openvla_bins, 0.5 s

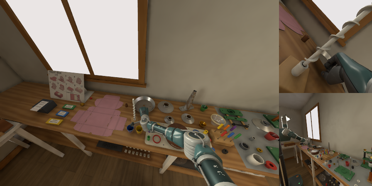R 29 182 867, 9 29 95, -19 -93 31, 0, tips 17 42 123, 20 55 125, 5 51 124, -13 49 122, -27 51 109. Base. Camera 727, 0 -75 -66

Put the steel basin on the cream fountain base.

128 112 115 158 132 123 0 126 124 132 128 130 129 128 129 128 128 128 128 128 128 128 128 128 128
